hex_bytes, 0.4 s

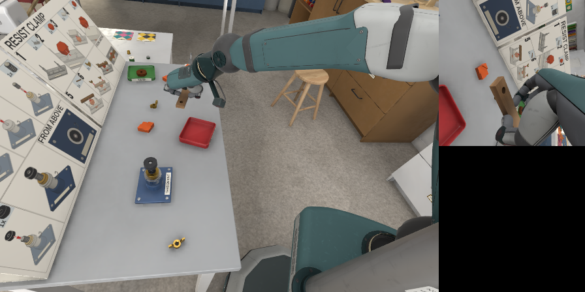R -58 396 531, 5 87 49, -100 1 9, 10, tips 18 29 107, 18 63 108, 6 45 63. Base. Camera 539, 9 75 65, 99 -11 0

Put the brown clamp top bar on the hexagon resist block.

8058057FE800800800FFF800800800800800800800800800E4A8328D2
